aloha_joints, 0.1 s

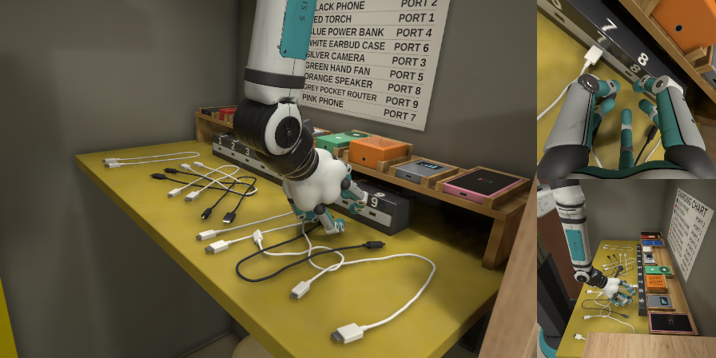R joints 39 77 108 -41 -52 103, 520 -205 37, 74 7 -67, -12 -97 -23, 41, tips 0 -29 146, 27 -9 146, 17 23 146, -17 23 146, -25 -10 146. Torso joints 964. Base. Camera 28 -582 300, 62 71 -34, 77 -64 5
[0.684, 1.347, 1.893, -0.719, -0.915, 1.798, 0.26, 0.000, -0.029, 0.146, 0.027, -0.009, 0.146, 0.017, 0.023, 0.146, -0.017, 0.023, 0.146, -0.025, -0.010, 0.146, 0.964, 0.000, 0.000, 0.000]

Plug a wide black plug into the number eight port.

[0.684, 1.335, 1.906, -0.719, -0.915, 1.794, 0.32, 0.000, -0.033, 0.146, 0.031, -0.010, 0.146, 0.019, 0.026, 0.146, -0.019, 0.026, 0.146, -0.039, -0.011, 0.148, 0.964, 0.000, 0.000, 0.000]
